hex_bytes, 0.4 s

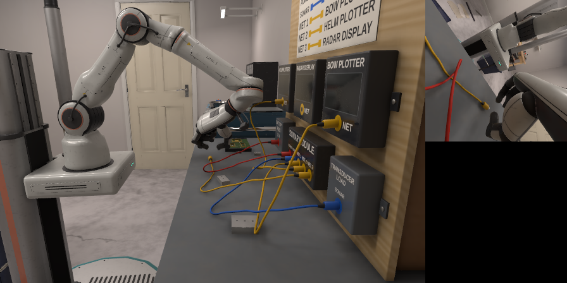R -2 275 1026, 5 85 53, -99 0 10, 14, tips 25 41 155, 25 92 157, 9 61 105, -14 57 94, -31 55 84. Base. Camera 1175, 0 23 97, 100 1 0

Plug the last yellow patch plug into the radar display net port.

81682284A7F26D57E4E4C800800800800800800800800800800800800800800800800800800
